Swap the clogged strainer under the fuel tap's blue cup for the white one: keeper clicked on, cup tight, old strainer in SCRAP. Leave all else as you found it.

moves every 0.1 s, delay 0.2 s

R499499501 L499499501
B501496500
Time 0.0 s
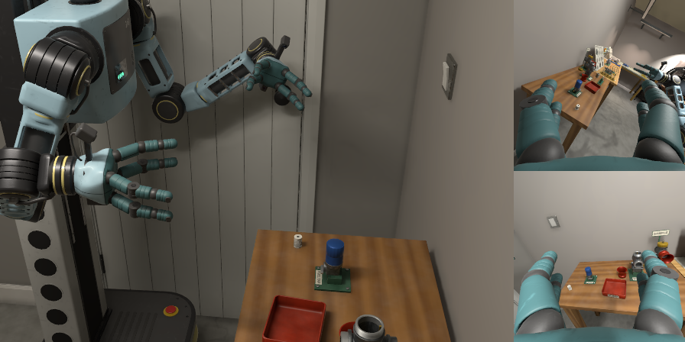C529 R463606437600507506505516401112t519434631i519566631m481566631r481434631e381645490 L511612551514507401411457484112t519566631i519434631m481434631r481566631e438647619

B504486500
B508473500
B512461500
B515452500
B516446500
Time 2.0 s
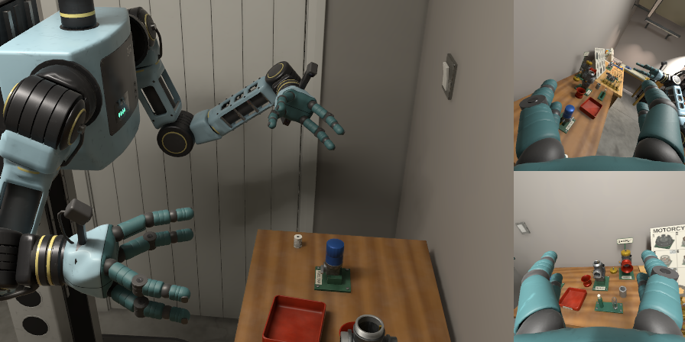C529 R475606386600507507506516401112t519434631i519566631m481566631r481434631e392645439 L522612499515507401411457484112t519566631i519434631m481434631r481566631e450647568

R525505492501502508500t500512500i500488500m500488500r500512500
R540510487502502512500t500512500
R551512485502503515500t500511500i500489500m500489500r500511500
R557515490502504516500t500511500i500489500m500489500r500511500
R559516498501504517500t500511500i500489500m500489500r500511500
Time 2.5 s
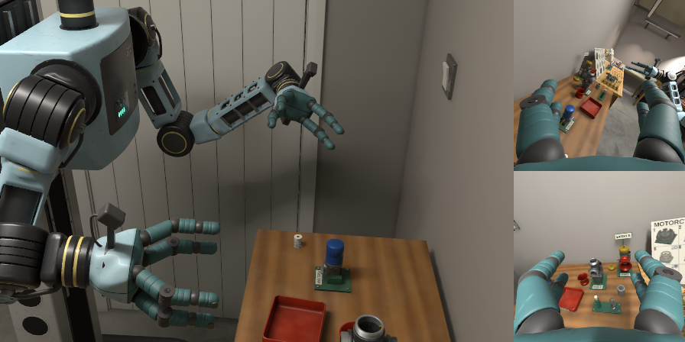C529 R485609383598517506502518402093t519446631i519555632m481555632r481445632e393645431 L522612499515507401411457484112t519566631i519434631m481434631r481566631e450647568

R559517506501504516500t500511500i500489500m500489500r500511500
R559516511501504515500t500511500i500489500m500489500r500511500
R558515519501504515500t500511500i500489500m500489500r500511500
R556514526501503515500t500511500i500489500m500489500r500511500
R553513533501503515500t500512500i500489500m500489500r500511500
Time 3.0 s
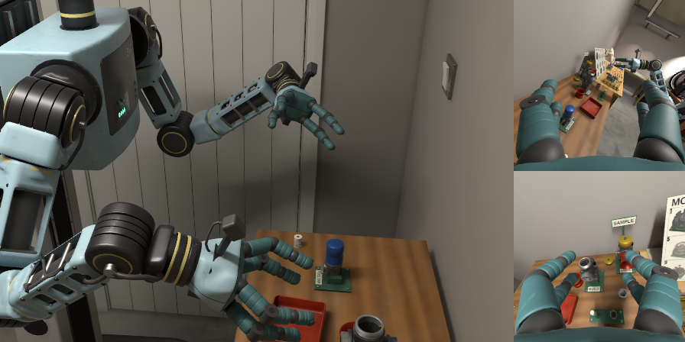C529 R512617383591541502493520402063t519462631i519541632m481541632r481460632e403639409 L522612499515507401411457484112t519566631i519434631m481434631r481566631e450647568

R550513537501503514500t500505499i500489499m500489499r500511499
R545512542501504515500t500505499i500495499m500495499r500505499
R540511547502504515500
R535510552502504516500t500507499i500493498m500493498r500507498
R531510556502503516500t500501500i500497500m500497500r500503500
